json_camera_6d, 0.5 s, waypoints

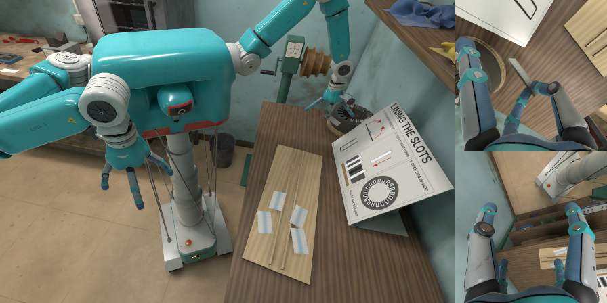R -209 64 521, -3 70 71, 95 -19 24, 126, tips 0 -73 123, 72 0 123, 0 72 123, -72 0 123. L 446 -165 979, 8 73 68, -37 65 -66, 3, tips 0 9 123, 95 0 110, 0 -8 123, -95 0 110. Base. Camera 1605, 3 -71 -71
{"right": {"position": [-0.209, 0.064, 0.521], "rotation": [-0.306, -0.683, 0.663, 0.951, -0.194, 0.239], "gripper": 0.126, "thumb": [0.000, -0.073, 0.123], "index": [0.072, 0.000, 0.123], "middle": [0.000, 0.072, 0.123], "ring": [-0.072, 0.000, 0.123]}, "left": {"position": [0.446, -0.165, 0.979], "rotation": [0.927, 0.198, -0.318, -0.367, 0.654, -0.661], "gripper": 0.003, "thumb": [0.000, 0.009, 0.123], "index": [0.095, 0.000, 0.110], "middle": [0.000, -0.008, 0.123], "ring": [-0.095, 0.000, 0.110]}, "base": [0.000, 0.000, 0.000]}

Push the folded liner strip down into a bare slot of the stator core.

{"right": {"position": [-0.210, 0.064, 0.521], "rotation": [-0.306, -0.684, 0.662, 0.951, -0.194, 0.239], "gripper": 0.126, "thumb": [0.000, -0.073, 0.123], "index": [0.072, 0.000, 0.123], "middle": [0.000, 0.072, 0.123], "ring": [-0.072, 0.000, 0.123]}, "left": {"position": [0.465, -0.196, 1.007], "rotation": [0.972, -0.208, 0.109, 0.227, 0.708, -0.669], "gripper": 0.002, "thumb": [0.000, 0.009, 0.124], "index": [0.095, 0.000, 0.110], "middle": [0.000, -0.007, 0.122], "ring": [-0.095, 0.000, 0.109]}, "base": [0.000, 0.000, 0.000]}
